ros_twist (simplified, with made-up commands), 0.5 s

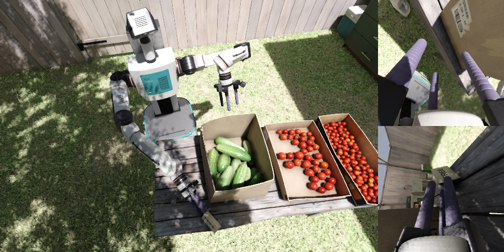R 984 84 53, 87 38 -31, 24 -88 -41, 22. L 508 380 158, 50 4 -87, 81 -38 45, 81. Camera 1135 69 998, -55 6 -83, 23 97 -9

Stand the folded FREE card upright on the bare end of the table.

right_twist: {linear: {x: 0.019, y: -0.023, z: -0.049}, angular: {x: 0.17, y: 0.13, z: -0.16}}
right_gripper: {position: 0.022}
left_twist: {linear: {x: 0.000, y: 0.000, z: 0.000}, angular: {x: 0.00, y: 0.00, z: 0.00}}
left_gripper: {position: 0.081}
